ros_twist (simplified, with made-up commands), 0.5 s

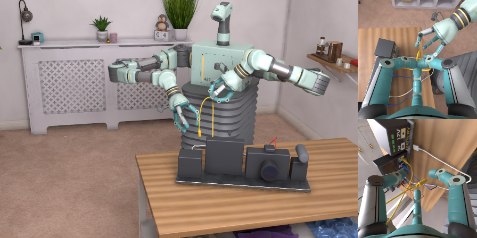R 458 22 146, 29 61 -73, -90 -9 -43, 55, tips 0 -35 146, 31 18 147, -31 18 146. L 460 121 290, 23 -64 -73, -51 -72 48, 0, tips 0 8 133, 6 -4 133, -7 -4 133. Base. Camera 2039 725 854, -84 -40 -36, -44 90 2

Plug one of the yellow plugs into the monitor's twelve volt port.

right_twist: {linear: {x: 0.010, y: 0.004, z: 0.001}, angular: {x: 0.01, y: 0.09, z: -0.02}}
right_gripper: {position: 0.056}
right_thumb: {thumb_x: 0.000, thumb_y: 0.000, thumb_z: 0.000}
right_index: {index_x: 0.000, index_y: 0.000, index_z: 0.000}
right_middle: {middle_x: 0.000, middle_y: 0.000, middle_z: 0.000}
left_twist: {linear: {x: -0.007, y: 0.004, z: -0.001}, angular: {x: -0.03, y: 0.00, z: 0.02}}
left_gripper: {position: 0.001}
left_thumb: {thumb_x: 0.000, thumb_y: 0.000, thumb_z: 0.000}
left_index: {index_x: 0.000, index_y: 0.000, index_z: 0.000}
left_middle: {middle_x: 0.000, middle_y: 0.000, middle_z: 0.000}
cmd_vel: {linear: {x: 0.000, y: 0.000}, angular: {z: 0.000}}
